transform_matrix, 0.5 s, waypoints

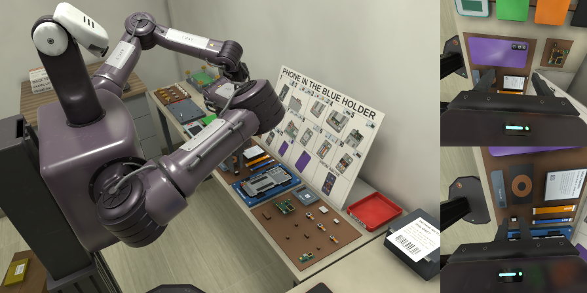R 428 93 42, 0 0 -100, 100 0 0, 22. L 527 224 96, 0 0 -100, 100 0 0, 81. Base. Camera 75 -651 723, 31 75 -58, 88 -45 -11
right matrix: 0.000 1.000 0.001 0.428 1.000 0.000 -0.004 0.093 -0.004 0.001 -1.000 0.042; gripper: 0.022
left matrix: 0.001 1.000 -0.005 0.527 1.000 -0.001 -0.001 0.224 -0.001 -0.005 -1.000 0.096; gripper: 0.081
base: 0.000 0.000 0.000

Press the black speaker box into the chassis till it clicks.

right matrix: 0.000 1.000 0.002 0.429 1.000 0.000 -0.002 0.095 -0.002 0.002 -1.000 0.040
left matrix: 0.002 1.000 -0.005 0.527 1.000 -0.002 0.001 0.223 0.001 -0.005 -1.000 0.096
